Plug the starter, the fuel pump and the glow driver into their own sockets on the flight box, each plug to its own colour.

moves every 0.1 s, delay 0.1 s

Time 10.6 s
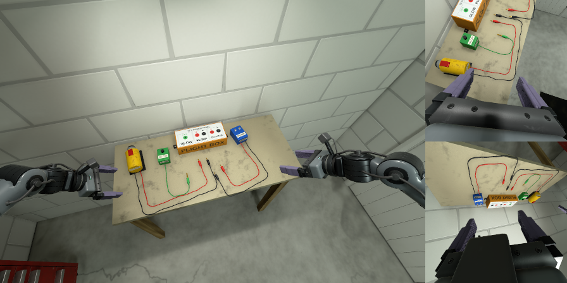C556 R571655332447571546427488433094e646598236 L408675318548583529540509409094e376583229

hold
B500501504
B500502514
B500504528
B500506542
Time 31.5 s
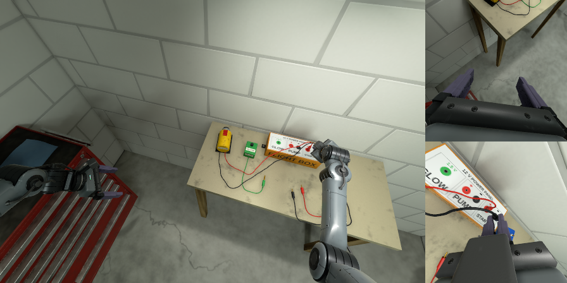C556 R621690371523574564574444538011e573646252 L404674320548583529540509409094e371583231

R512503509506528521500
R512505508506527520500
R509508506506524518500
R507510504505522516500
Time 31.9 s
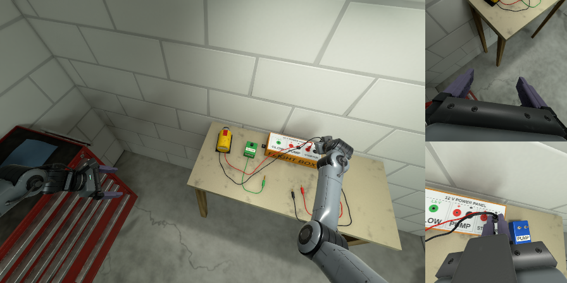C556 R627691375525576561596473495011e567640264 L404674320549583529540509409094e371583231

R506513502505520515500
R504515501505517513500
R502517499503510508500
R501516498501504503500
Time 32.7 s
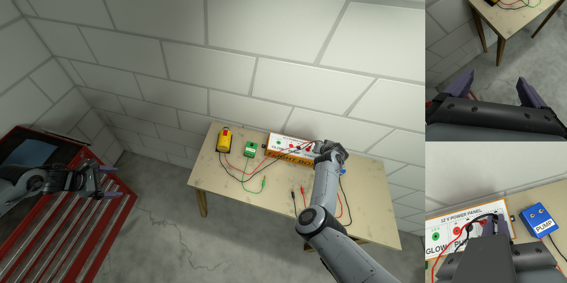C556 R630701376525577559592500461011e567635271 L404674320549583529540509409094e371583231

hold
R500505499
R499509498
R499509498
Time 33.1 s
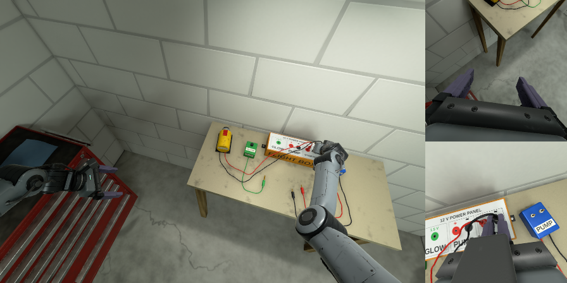C556 R630703375525577559592500461011e567635271 L404674320549583529540509409094e371583231

R500507499
R500506500
R499507498
R499505498
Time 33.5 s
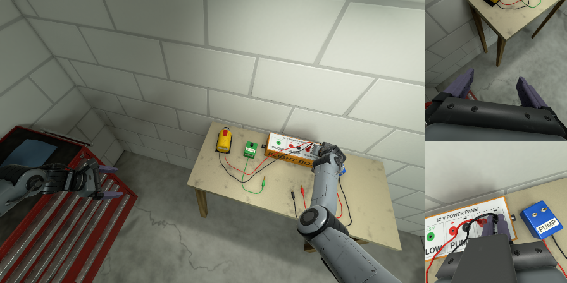C556 R630705375525576559592500461011e568635271 L404674320549582529540509409094e371583231

hold
hold
R499507497498500501500
R499511497
R498513496
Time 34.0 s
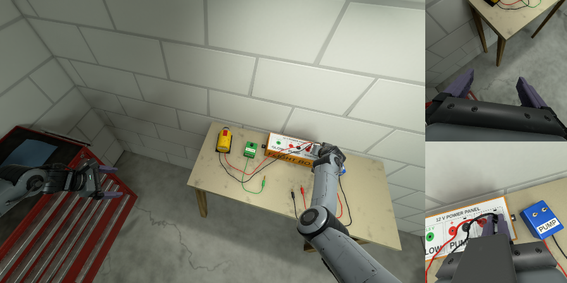C556 R630706375525576560592500461011e568635271 L404674320549582529540509409094e371583231

R498512495497500501500
R498515495
R497517494
R497518493
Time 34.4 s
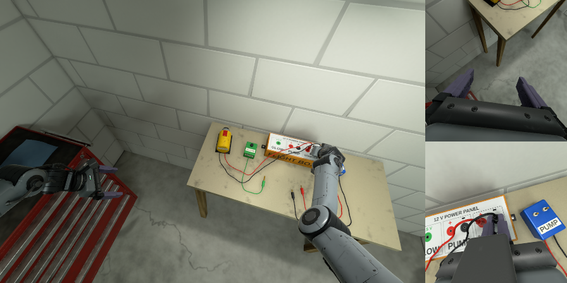C556 R630707375525576559592500461011e569635271 L404674320549582529540509409094e371583231

R497516493
hold
hold
R497511495
R498506496498501501500
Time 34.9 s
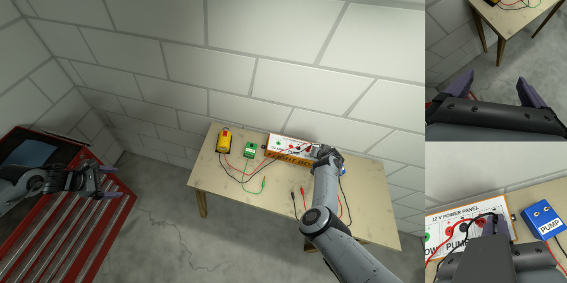C556 R630708375525576560592500461011e569635271 L404674320549582529540509409094e371583231

R499502498
R499499499499500501500
R499498499
R499498499500500500500
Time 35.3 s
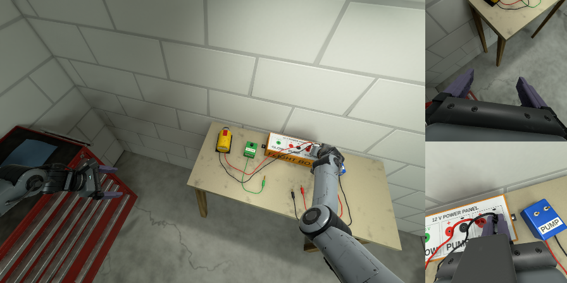C556 R630708375526576559592500460011e569635272 L404674320549583529540509409094e371583231

hold
hold
R499498499499500500515
hold
hold
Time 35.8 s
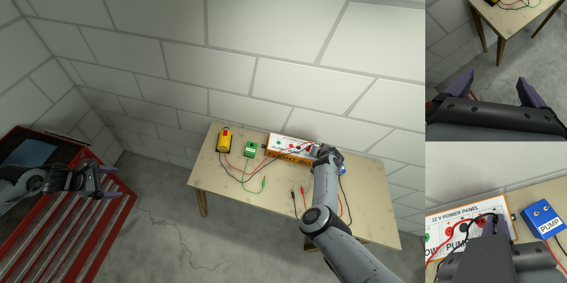C556 R630708375526576559592500460011e569635272 L404674320549583529540509409094e371583231

hold
hold
hold
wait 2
R498494495e490503497
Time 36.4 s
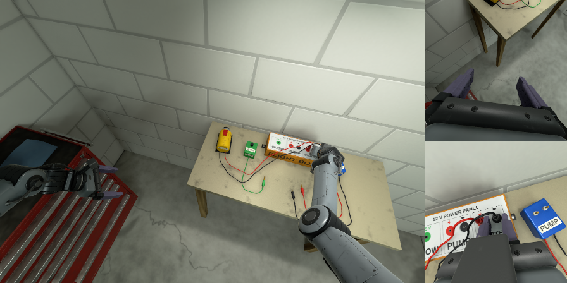C556 R630708375526577559592500460026e569635271 L404674320549583529540509409094e371583231

R496489489500499499500
R494488485498493495500
R494489484496486490500
R494489482495482486500
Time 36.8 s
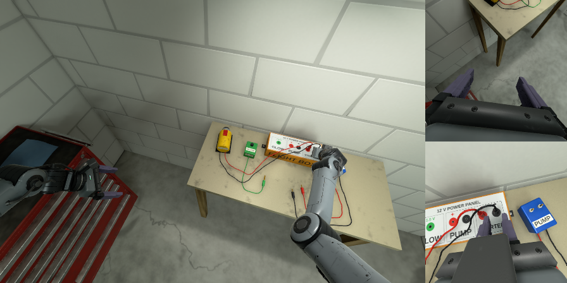C556 R628703370525576559594494468026e563639267 L404674320549583529540509409094e371583231

R492490480494479484500
R492491478494477483500
R491492478494475482500
R490494476494472480500
